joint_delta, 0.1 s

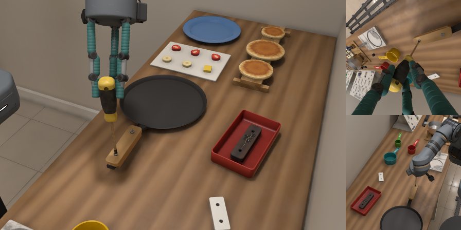R joints 10 -79 27 87 -63 117 15, 413 173 217, 22 -56 -80, -27 76 -60, 39. Torso joints 777. Camera 758 -301 647, -30 70 -65, 91 40 1

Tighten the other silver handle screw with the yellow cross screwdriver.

R500537535446501549513491 T502
